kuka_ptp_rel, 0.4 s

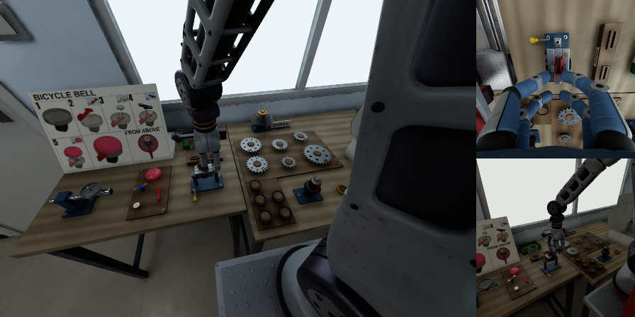R joints -28 12 127 1 40 27, 663 194 110, 0 2 -100, 100 0 0, 14, tips 19 -15 146, 18 16 146, -18 13 147, -18 -13 146. Torso joints 342. Base. Camera 312 174 504, 67 -13 -73, -20 -98 0

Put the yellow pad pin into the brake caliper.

PTP_REL {A1 -0.41, A2 -1.59, A3 -0.75, A4 -0.10, A5 2.32, A6 2.52}
GRIP(14.4)
SET_middle({middle_x 0.0, middle_y 2.4, middle_z -0.2})
SET_ring({ring_x 0.0, ring_y -2.3, ring_z -0.1})
